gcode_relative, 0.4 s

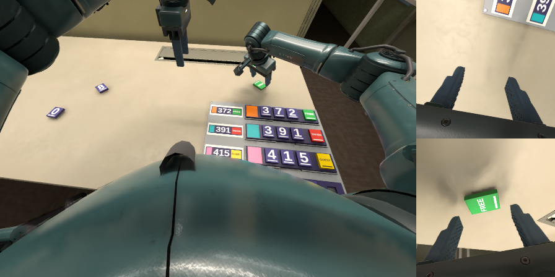R 617 -313 49, 24 -41 -88, 87 50 1, 68. L 549 1 207, 1 0 -100, -97 26 -1, 58. Base. Head -8 58. Camera 98 -10 448, 53 -8 -85, -14 -99 0

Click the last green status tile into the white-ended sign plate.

T1 G91 G1 X3.5 Y-8.4 Z-19.8
